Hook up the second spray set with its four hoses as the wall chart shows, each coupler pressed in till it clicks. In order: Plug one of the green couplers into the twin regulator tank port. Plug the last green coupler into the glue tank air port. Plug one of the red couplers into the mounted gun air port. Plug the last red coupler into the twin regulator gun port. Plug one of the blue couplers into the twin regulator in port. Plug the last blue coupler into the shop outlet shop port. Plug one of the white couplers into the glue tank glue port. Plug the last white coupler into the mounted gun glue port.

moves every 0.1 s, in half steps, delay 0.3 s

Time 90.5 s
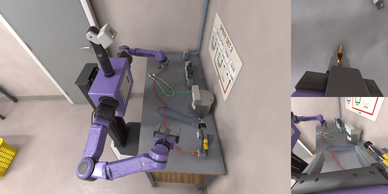C551 R501688348529542586595495470094e404683296 L512764560525591533580500439014e416704556

L602410414505572508500
L605430420505578506500
L590468427504580504500
L568504435504580502500
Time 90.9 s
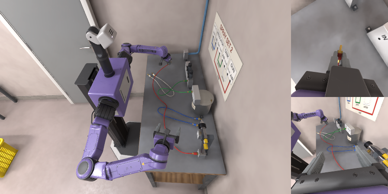C551 R501688348529542586595495470094e404683296 L523746548531591528560505420014e427697560

L543538444502576502500
L526558453502568500500
L513560465502554500500
L504554474502540500500
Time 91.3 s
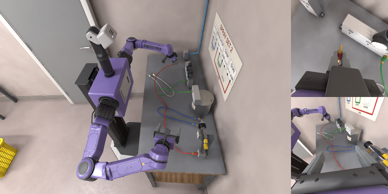C551 R501688348529542586595495470094e404683296 L535743539537591518527508404014e436689561

L500534484500524500500
L499518492500512500500
L500506498
hold
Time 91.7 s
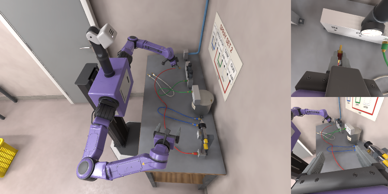C551 R501688348529542586595495470094e404683296 L537753532540591507496509400014e439687561

hold
hold
L505504485
L513508471
L523514450500502500500
